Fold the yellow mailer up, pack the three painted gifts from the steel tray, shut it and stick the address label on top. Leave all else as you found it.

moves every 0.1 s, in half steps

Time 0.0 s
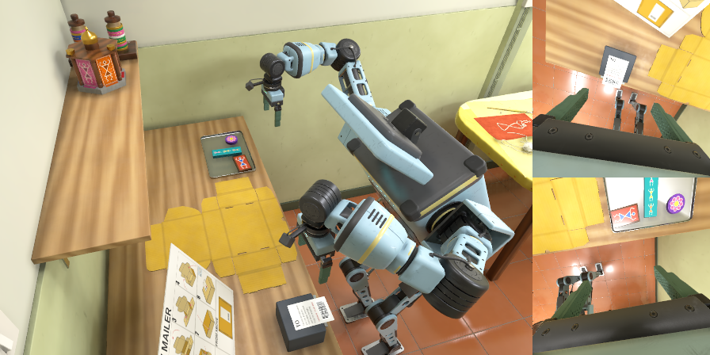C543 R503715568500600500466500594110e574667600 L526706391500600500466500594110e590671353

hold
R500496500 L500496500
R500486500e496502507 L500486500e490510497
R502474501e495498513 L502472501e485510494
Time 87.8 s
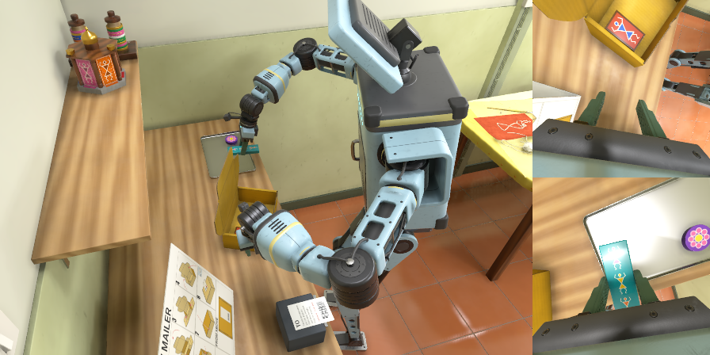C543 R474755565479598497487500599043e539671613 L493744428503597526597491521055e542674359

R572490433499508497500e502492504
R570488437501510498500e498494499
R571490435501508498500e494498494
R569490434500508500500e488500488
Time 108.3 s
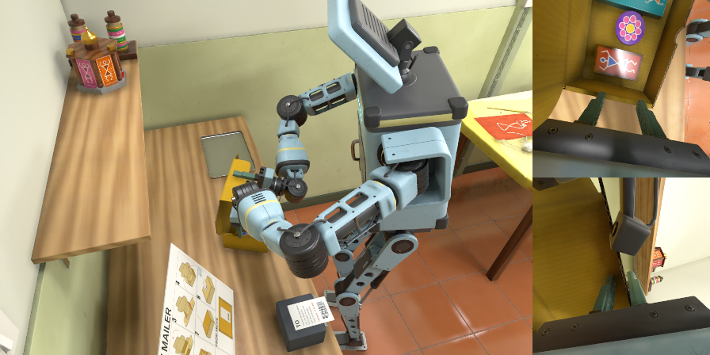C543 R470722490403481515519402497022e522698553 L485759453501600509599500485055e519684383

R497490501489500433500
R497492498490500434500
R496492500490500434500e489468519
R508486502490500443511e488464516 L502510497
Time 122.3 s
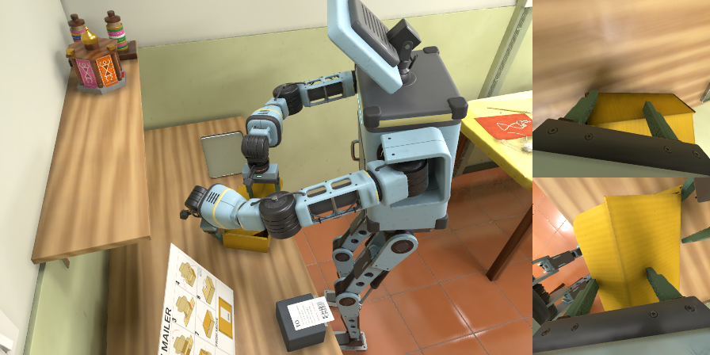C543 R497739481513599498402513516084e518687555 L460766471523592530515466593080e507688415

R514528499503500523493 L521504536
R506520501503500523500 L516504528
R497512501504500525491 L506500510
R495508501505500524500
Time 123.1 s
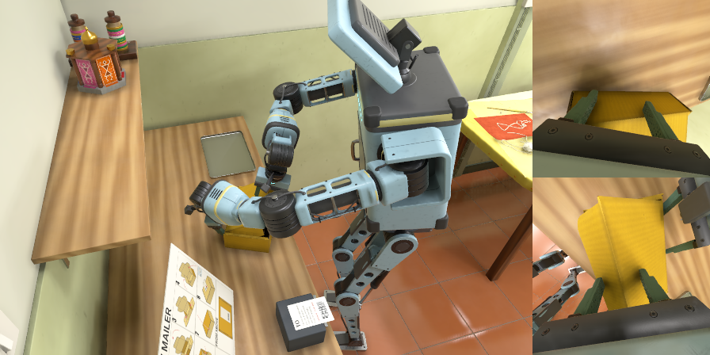C543 R497745482476597504404476516058e519688557 L462766476523593530515466593080e507688416

R487508502507500532490
R485506503506500536488e497490489
R485504503505500535494
R487504502504500525500
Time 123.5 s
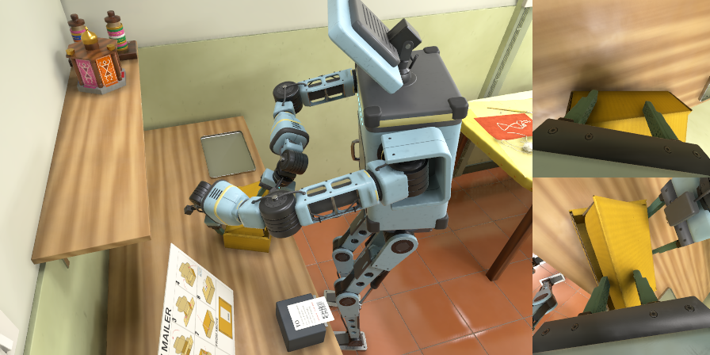C543 R495746482453588507413453514042e518686555 L462766476523593530515466593080e507688416

R495508501503500515500
R499514502503500511500
R503520499504500509500
R507526500
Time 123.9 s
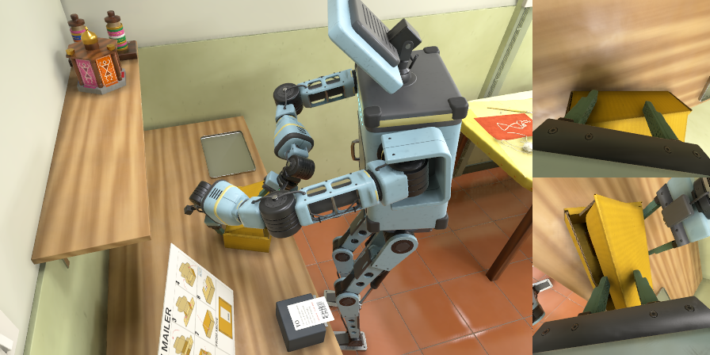C543 R495749482445583509418444513043e519688553 L462766476523593530515466593080e507688416

R507526500
R507520500499502490500
R504512500496502479503
R504506500495500474500
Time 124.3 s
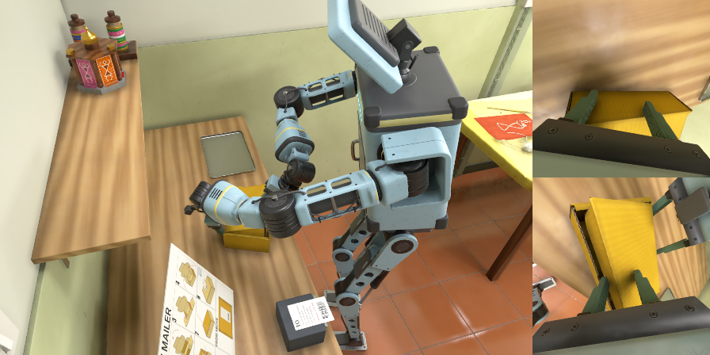C543 R497752481450586508415449514047e519690553 L462766476523593530515466593080e507688416

R504504500495500474500
R505504499496500472500
R505504499496500472503
R507506500495500474500
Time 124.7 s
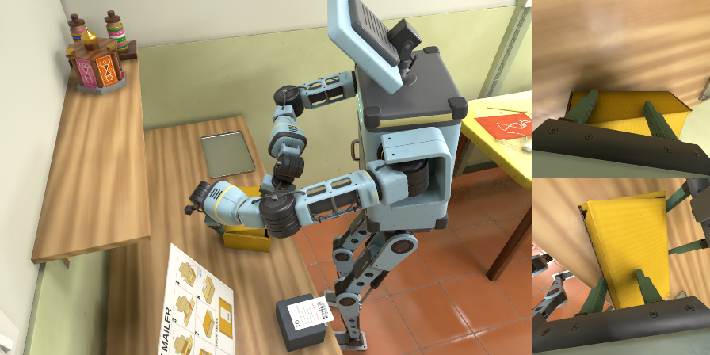C543 R498753481467594505407467515050e519691556 L462766476523593530515466593080e507688416

R507506500495500476500
R507506500496500475500
R505506499496500475503 L500500500
R505512499494500471500
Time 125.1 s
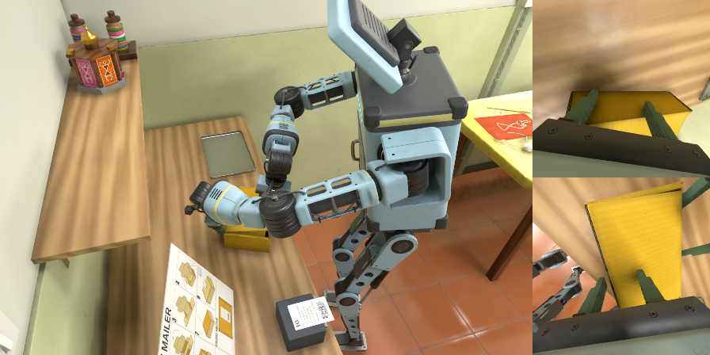C543 R499753481485599502402484516053e520692556 L463766476523592530515466593080e507688416

R505516499493500468500e504508498
R504522500497500477500
R503524499
R503522499 L495502501
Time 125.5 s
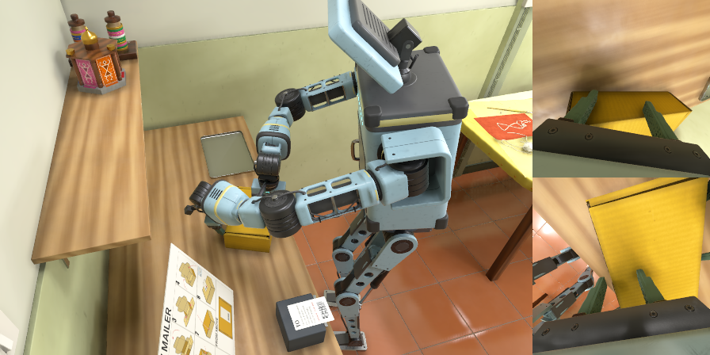C543 R500758481500600500401500516053e521694556 L462767476523592530515466593080e508688416

R500516500 L490500501
R500510500 L492498502
hold
hold
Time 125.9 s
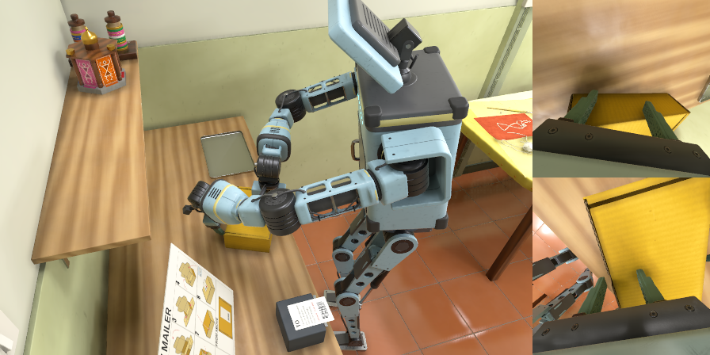C543 R500759481500600500401500516053e521695555 L461766477523592530515466593080e507689418

hold
R500486500 L494466487
R500466500 L489430475
R498456503 L492422463
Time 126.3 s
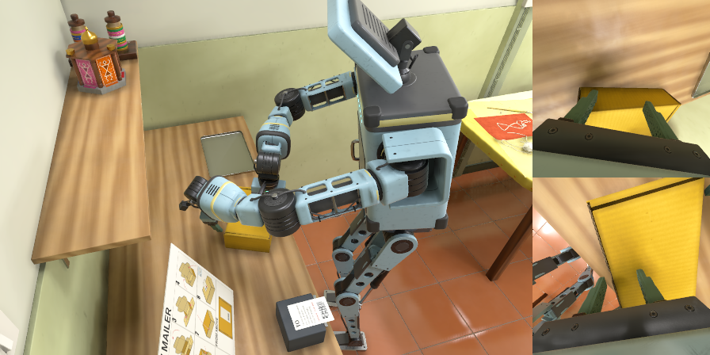C543 R500754481500600500401500516053e520693556 L459757473522593531515466593080e507685414

R499464509500502500460 L505442452498502503460e502458445
R497472517500504500460 L511464434487516518460e509452429
R495474525500506500460 L515478416477530535460e518448418
R494482529500506500462 L523496402470536543463
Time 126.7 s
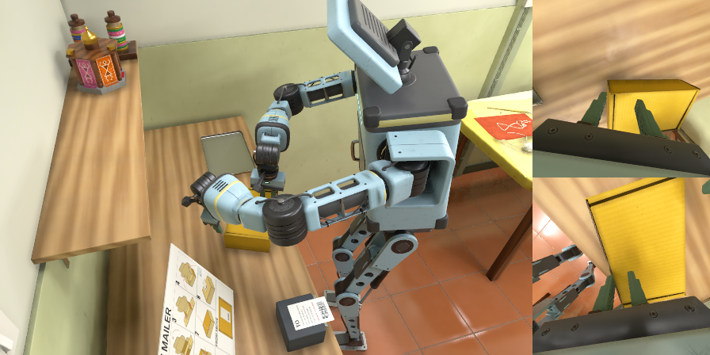C543 R499748485500600500402500519016e519691560 L462750457509598517534481592043e509675399

R492484533500506500500 L528502393469536544500
R493490535501506498500 L534512392470536543500
R492488537501506498500 L532510391471538545500
R493488535500506500500 L530506394471538545500e562482418
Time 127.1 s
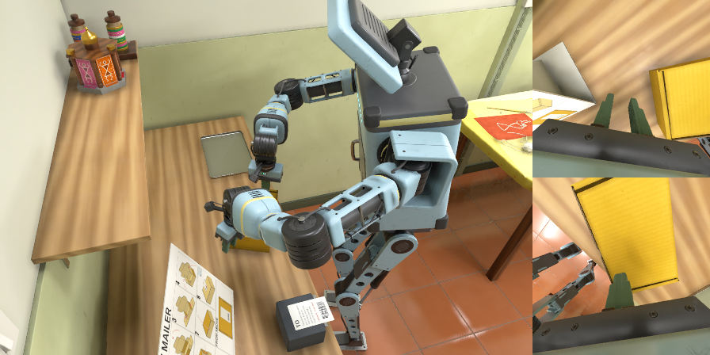C543 R497746493500600500403500523000e520689567 L469751434477597496558517579027e520668379

R493488535500506500500 L530504397469536544500
R491490534500508500500 L534500399469536544500
R493492531500508500500 L541500406470536543500
R494490526 L549492417475534539500
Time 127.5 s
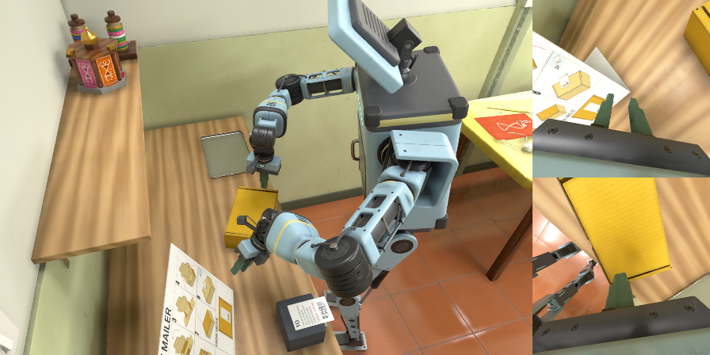C543 R496743500500600500404500529000e521688573 L478751413445583487566552554027e537669363

R495490525500504500500 L555486426477528535500
R497494521 L563482433479526532500
R496496519500504500500 L569480438479524532500
R495494516 L570478441481524533500
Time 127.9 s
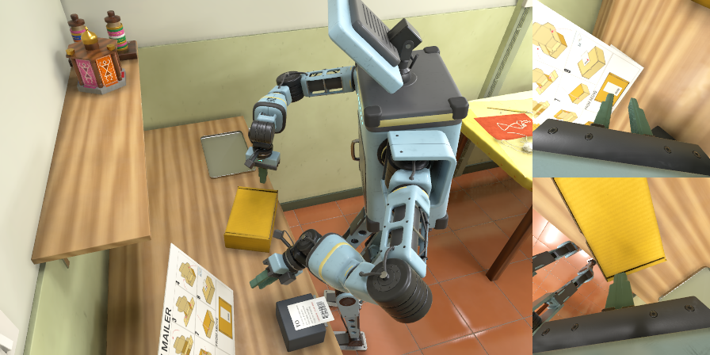C543 R495742504500600500405500531000e522687577 L490748400427567488560572535027e562671350

R496494519500504500500 L569478443481524533500
R496494519e502498513 L568478445480524530500e616472485
R497494517501502498500e499490513 L565478448480524530500
R495496516501502498500 L568480452480524530500
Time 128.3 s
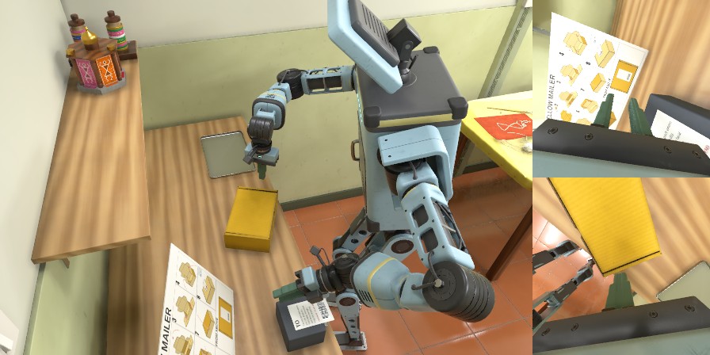C543 R494741508500600500406500533000e522686580 L507743387411546495545589511027e588666346

R494494518500504500500 L571484463481524528500e564466505
R496494519 L577492476486518520500e532464505
R495494520500504500500 L584500484494508510500e505464503
R494494522500504500500 L588508496e481476500
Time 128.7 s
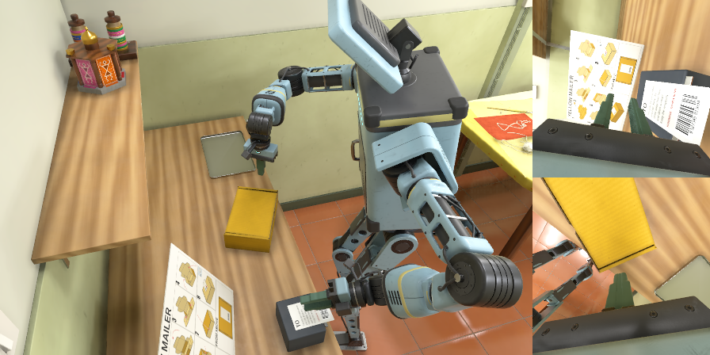C543 R493739513500600500407500535000e523685584 L525742382406535501535594500027e597658347

R496494523500504500500 L590514504e464490498
R497492521500504500500 L592516510e452506495
R497494521500504500500 L594518509e449524496
R494492522500504500500 L594518509e454540496
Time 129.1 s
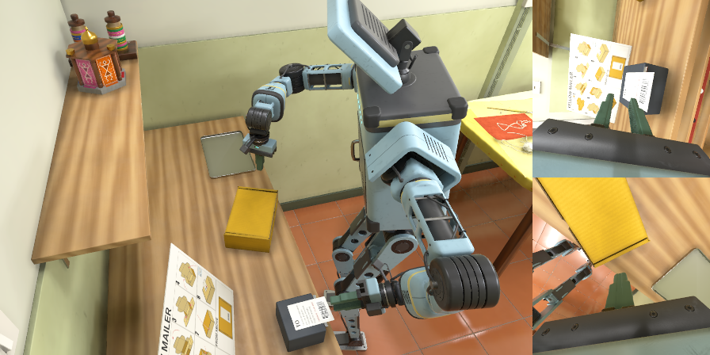C543 R492738517500600500407500538000e524684588 L543744384406534501534594500027e588658346

R494494522500504500500 L593516511e462556498
R495494516500504500500 L569512508e476546497
L533508503
hold
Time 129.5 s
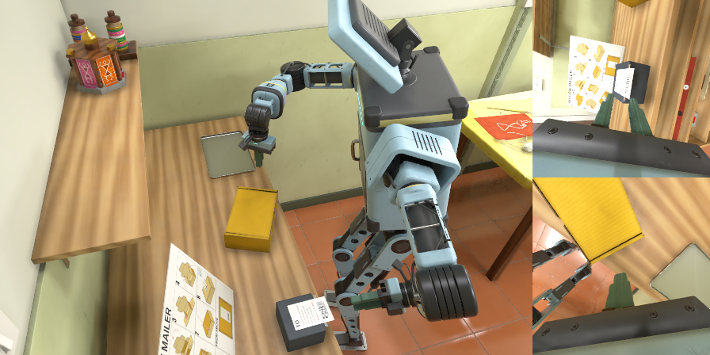C543 R491737520500600500408500540000e525683590 L557747386406534501534594500027e582667346

hold
R500500500
hold
L496504500
L482520499500500504500
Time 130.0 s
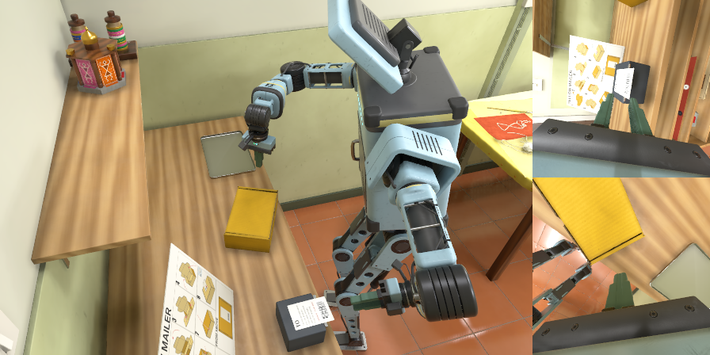C543 R491737520500600500408500540000e525683590 L557747386406534501534594500027e582667346

L468538500499500509500
L461546500500500512500
L461542500500498512500
L458526501
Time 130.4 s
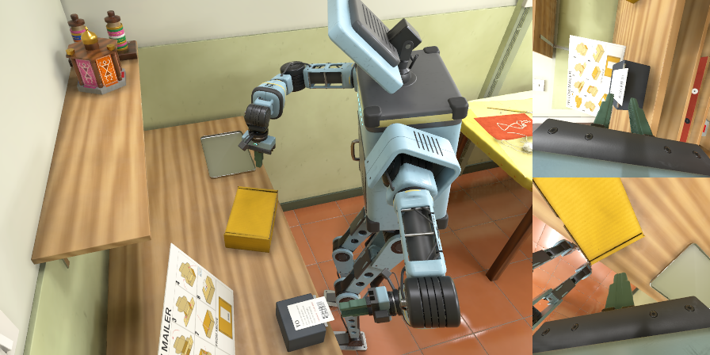C543 R491737520500600500408500540000e525683590 L549756386404526501526596500027e578678348

L456510500
L462502501500500500500
L474500501
L487500499
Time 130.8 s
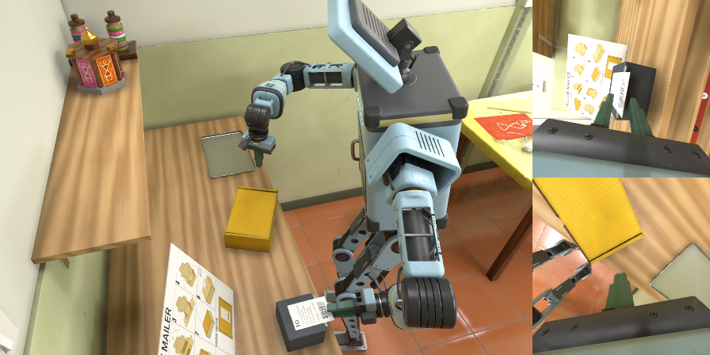C543 R491737520500600500408500540000e525683590 L541757386403525500525597500027e577678348

hold
hold
L502500501500500500473
hold
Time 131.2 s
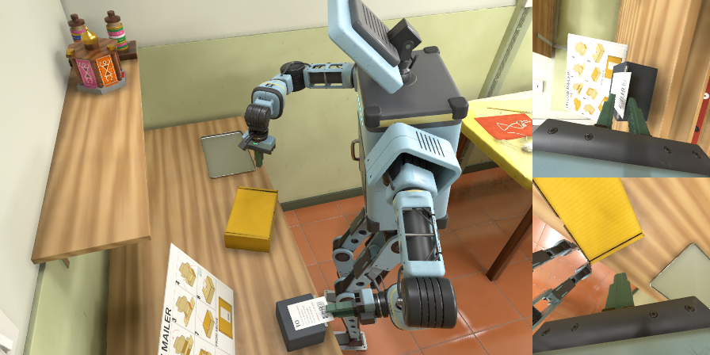C543 R491737520500600500408500540000e525683590 L541757386403526500526597500015e577678348

L500500500
hold
L503502499
L511496502
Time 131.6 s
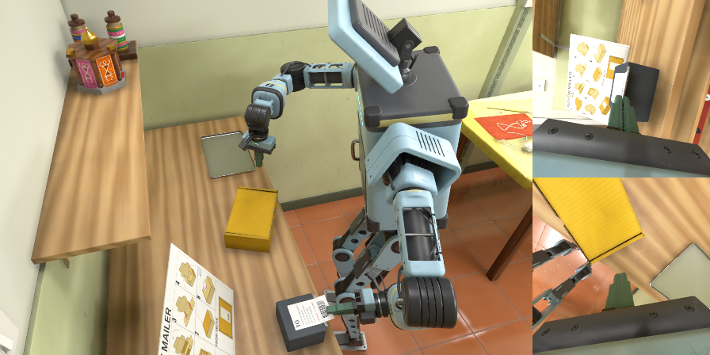C543 R491737520500600500408500540000e525683590 L541756386403524500524597501000e577678348

L520486505
L526474506
L524470507
L522470506
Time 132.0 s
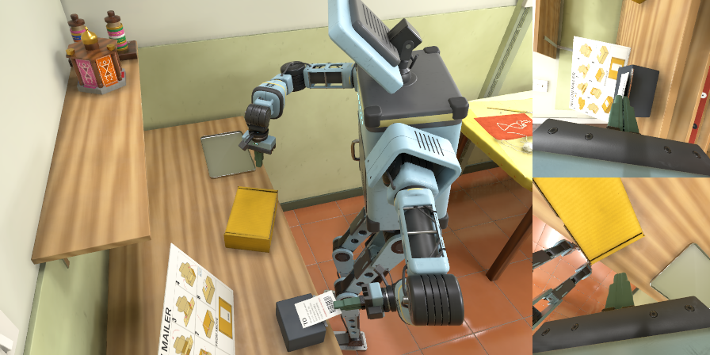C543 R491737520500600500408500540000e525683590 L546751387403526500526597500000e579675347

L524464507
L533442508
L536428510
L524450507
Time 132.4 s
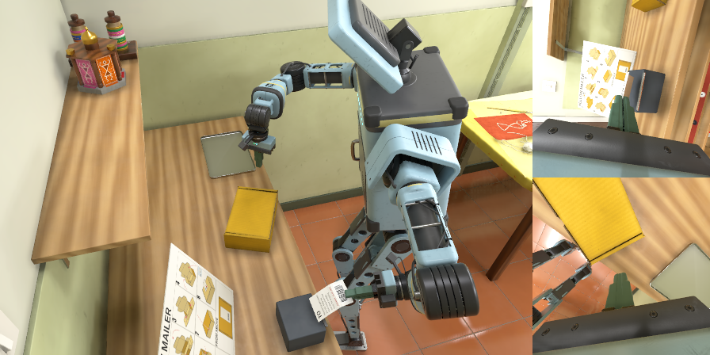C543 R491737520500600500408500540000e525683590 L553739389403526500526597500000e582666346

hold
hold
hold
hold
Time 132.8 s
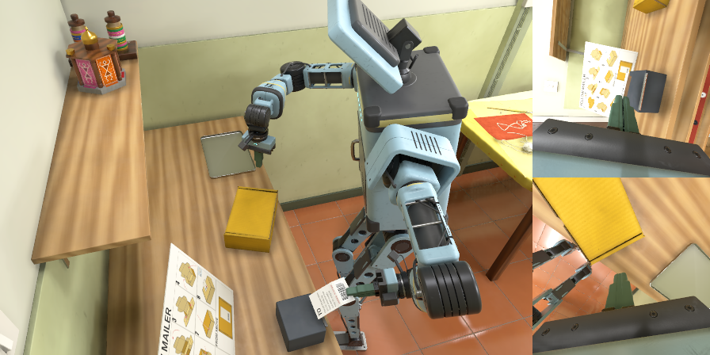C543 R491737520500600500408500540000e525683590 L553738389403526500526597500000e583664346

L495500504500502500500
L467502513502508501500
L436502522503514499500
L423502531503518499500
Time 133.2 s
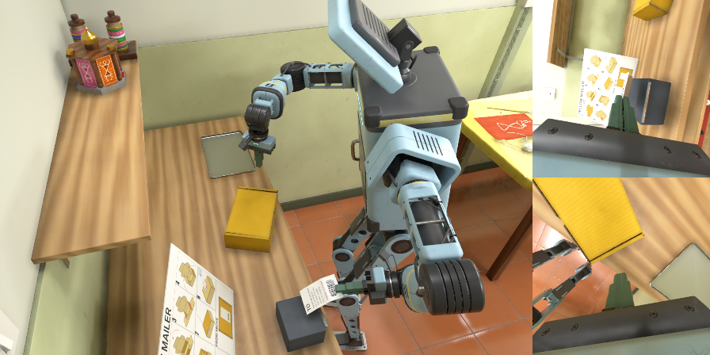C543 R491737520500600500408500540000e525683590 L546738391403525506525597500000e583662346

L423502536503518499500
L426502542503518499500
L427500550504518498500
L427500557504518498500
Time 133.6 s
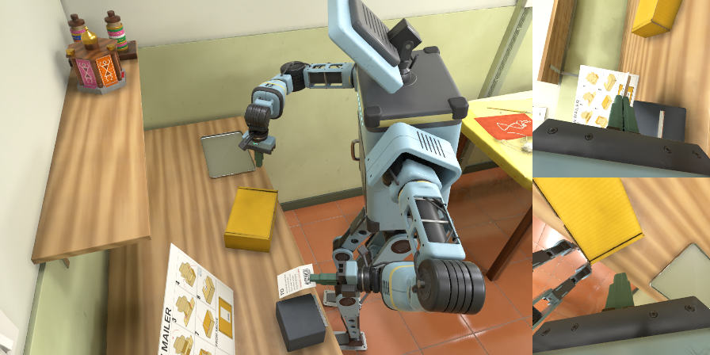C543 R491737520500600500408500540000e525683590 L529739401405526519526597498000e582661346

L428500560503518499500
L429500561503518499500
L431500562503518499500
L436500565504518500500
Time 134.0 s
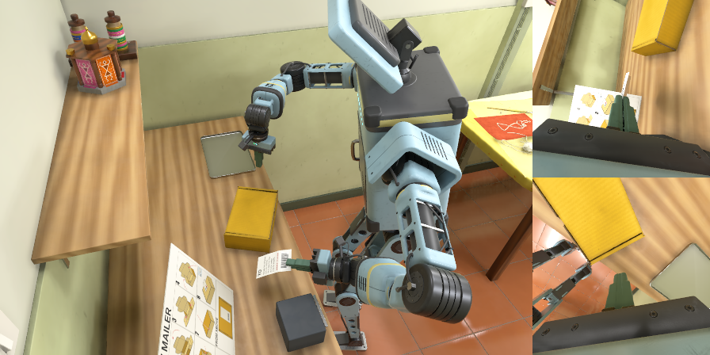C543 R491737520500600500408500540000e525683590 L513739414409526533526597497000e578668347

L444500571503516499500
L454500578501510498500
L465500584
L475502590
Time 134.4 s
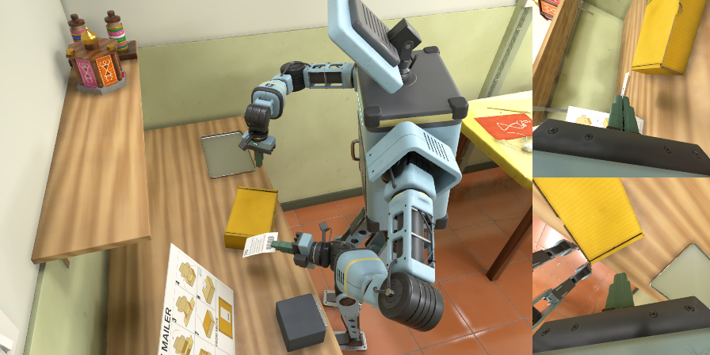C543 R491737520500600500408500540000e525683590 L502739433412525540526596497000e570680349

L481502595
L483502597
L484502595e437576551
L484502598e436574562
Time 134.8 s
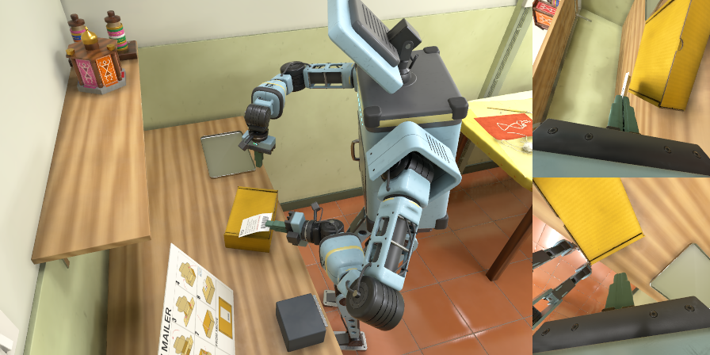C543 R491737520500600500408500540000e525683590 L498740454412525540526596497000e557697358

L484502598e439570568
L484500595e445564574
L485502596500502500500e448560581
L484502598e452554585
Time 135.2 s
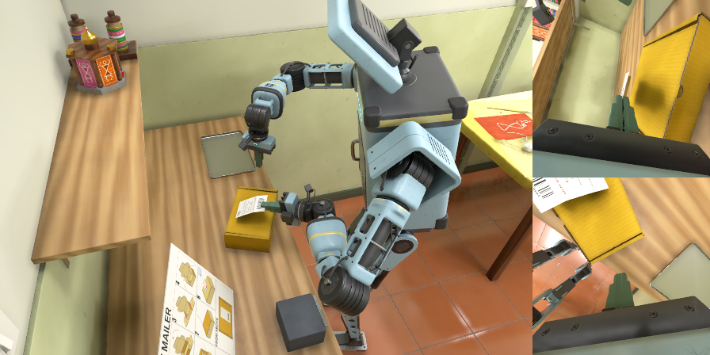C543 R491737520500600500408500540000e525683590 L494740475412525540526597496000e545712375

L484502590e457546584
L490500557e476526553
Le492508518
hold
